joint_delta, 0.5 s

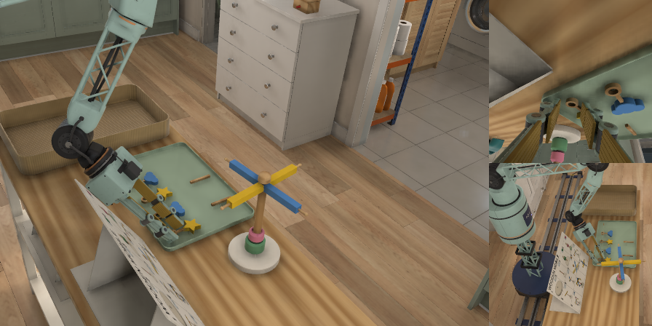R joints 3 75 134 30 -69 20, 649 -187 34, 51 -49 -71, 69 72 0, 42. Torso joints 350. Camera 195 -1041 946, 51 64 -58, 82 -57 9

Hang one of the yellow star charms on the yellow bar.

R502498500497506499473
